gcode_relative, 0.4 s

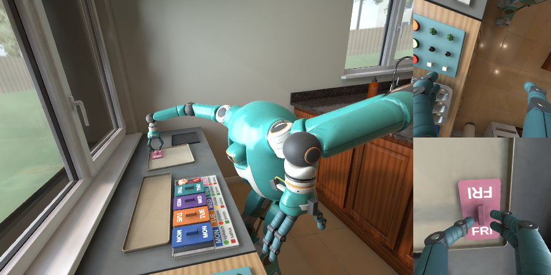R 465 -670 52, 3 1 -100, 99 -14 3, 27, tips 0 -23 145, 12 22 146, -12 22 146. L 252 483 192, -1 2 -100, -100 -5 1, 126, tips 0 83 141, 12 -82 142, -12 -82 142. Base. Camera 551 765 604, -30 -89 -34, -93 35 -9

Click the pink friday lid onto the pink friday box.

T1 G91 G1 X-0.6 Y0.6 Z-20.4 A0.0 B0.0 C0.0 S27.5
